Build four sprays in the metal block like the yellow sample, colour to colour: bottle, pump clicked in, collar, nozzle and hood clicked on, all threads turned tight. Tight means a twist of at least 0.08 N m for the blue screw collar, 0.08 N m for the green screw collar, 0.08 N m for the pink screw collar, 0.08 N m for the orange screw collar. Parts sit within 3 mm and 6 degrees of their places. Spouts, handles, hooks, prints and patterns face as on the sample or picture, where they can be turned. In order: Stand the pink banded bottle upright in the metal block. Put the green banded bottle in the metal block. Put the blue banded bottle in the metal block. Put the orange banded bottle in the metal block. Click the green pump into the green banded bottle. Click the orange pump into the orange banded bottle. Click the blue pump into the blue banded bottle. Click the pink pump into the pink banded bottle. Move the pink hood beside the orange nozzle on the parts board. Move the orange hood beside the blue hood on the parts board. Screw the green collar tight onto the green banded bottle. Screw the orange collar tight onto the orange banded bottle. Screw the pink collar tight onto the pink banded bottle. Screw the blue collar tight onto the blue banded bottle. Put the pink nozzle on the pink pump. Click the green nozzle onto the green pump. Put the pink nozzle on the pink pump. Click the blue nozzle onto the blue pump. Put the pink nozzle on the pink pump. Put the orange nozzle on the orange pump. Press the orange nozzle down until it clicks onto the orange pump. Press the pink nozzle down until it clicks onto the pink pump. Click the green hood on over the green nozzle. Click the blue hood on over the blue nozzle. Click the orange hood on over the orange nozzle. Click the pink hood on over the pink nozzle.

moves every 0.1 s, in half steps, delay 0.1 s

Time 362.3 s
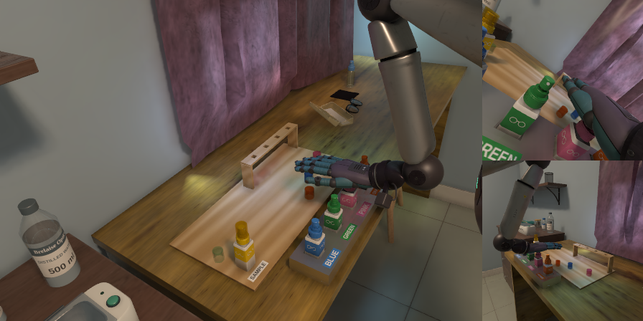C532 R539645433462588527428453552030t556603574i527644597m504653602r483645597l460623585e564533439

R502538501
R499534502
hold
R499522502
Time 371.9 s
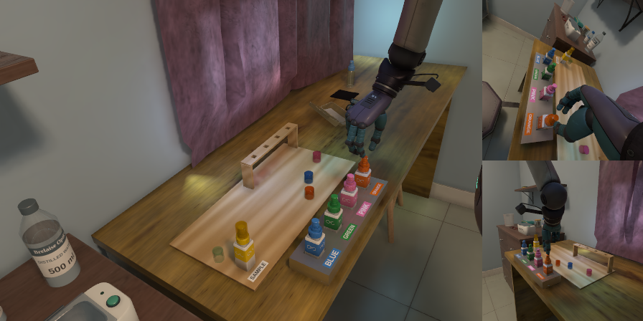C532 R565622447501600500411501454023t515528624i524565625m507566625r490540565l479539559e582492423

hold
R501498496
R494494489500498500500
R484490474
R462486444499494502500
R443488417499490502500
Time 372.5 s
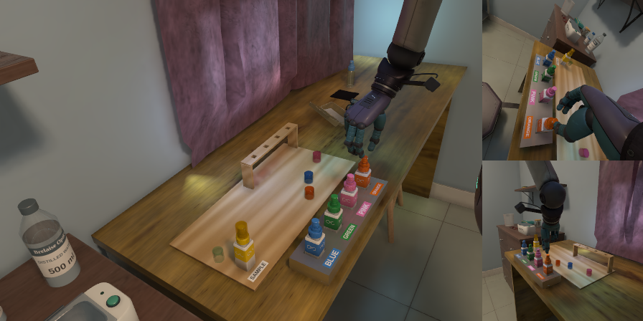C532 R563621445501600500412501453023t515528624i524565625m507566625r490540566l478539560e582491422

R439498409499490502500e484480464
R446512418500490500500e483492478
R467514448
R484510474
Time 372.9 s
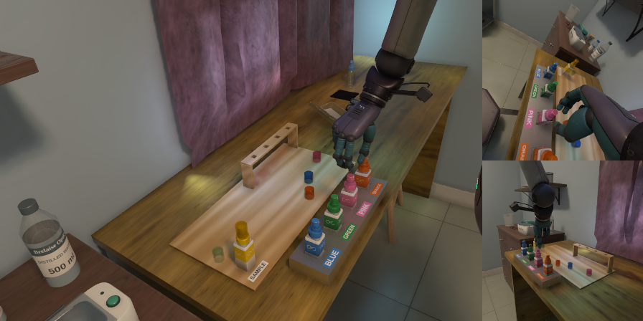C532 R553621431500600500415500448023t515528624i524565625m507566625r490540566l478539560e579488416

hold
hold
hold
R496494490
R484488474
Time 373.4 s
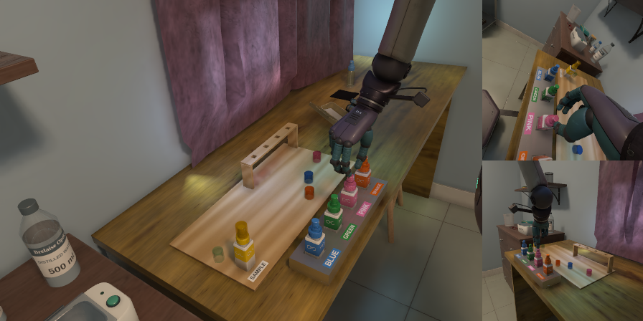C532 R552622429500600500415500447023t515528624i524565625m507566625r490540566l478539560e578488415

R461480441
R443478417499498502500
R437494408
R447512421
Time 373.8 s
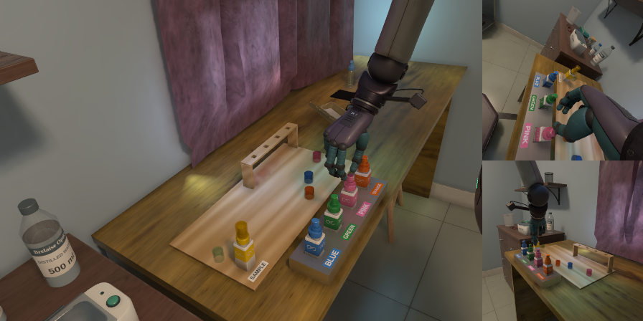C532 R546619421500600500415500447023t515528624i524565625m507566625r490540566l478539560e578486410

R467520448
hold
hold
R503500499500500500500
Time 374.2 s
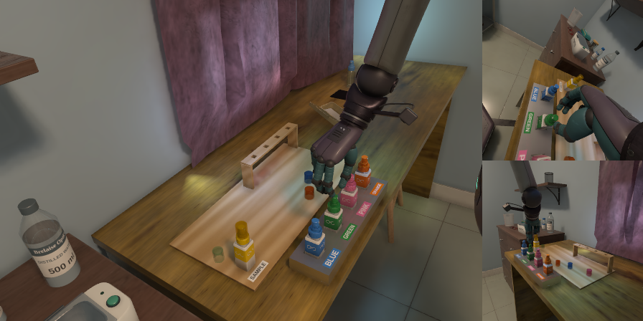C532 R539622411500600500416500446023t515528624i524565625m507566625r490540566l478539560e574486407

hold
hold
hold
R502500501501500498500
R502502501
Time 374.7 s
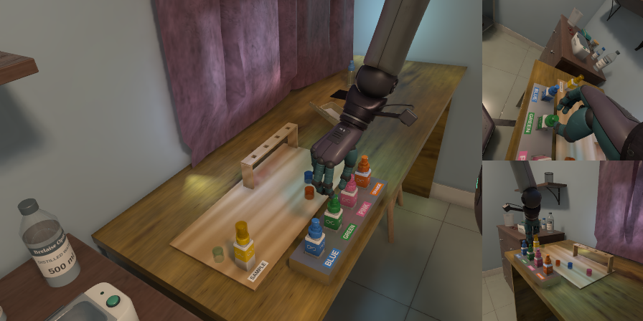C532 R539622411500600500416500446023t515528624i524565625m507566625r490540566l478539560e574486408

R500510500501500496500
R500518500500500496500
R500524500500500496500
R502524501
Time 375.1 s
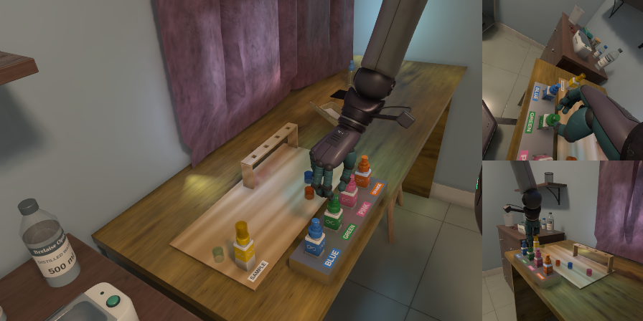C532 R539624411503600500416502446023t515528624i524565625m507566625r490540566l478539560e573487408

R502518501
Rt500503500i500495500m500495500
hold
Ri500495500m500495500
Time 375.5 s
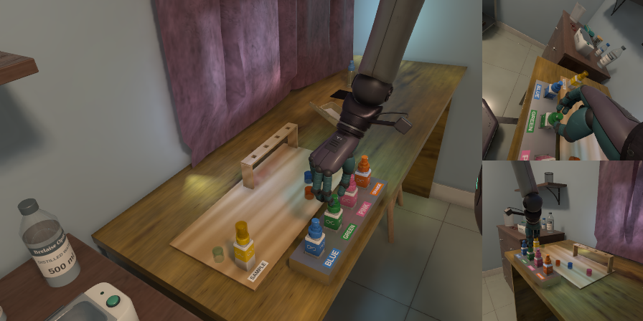C532 R539627411503600500416503446019t515529624i524563625m507564625r490540566l478539560e570490410

Rt500503501i500495500m500495500
Ri500495500m500495500
Rt500503500i500495500m500495500
Rt500505500i500495500m500495500
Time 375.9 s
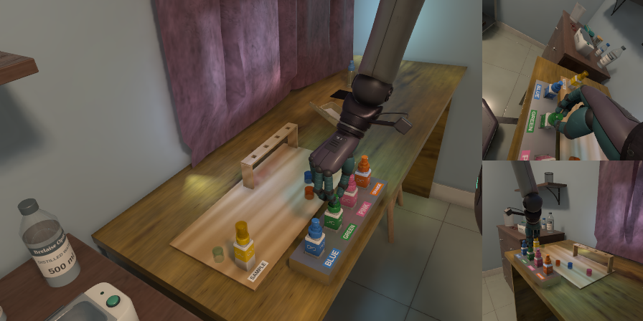C532 R539627411503600500416503446011t515532625i524557626m507558625r490540566l478539560e570490410

Rt500501500i499494500m499500500
Rt500507498i499497498m499498498
Rt501513496i498496498m499495497r500500498l501500498
R503502499t501516495i498496497m500494497r500500497
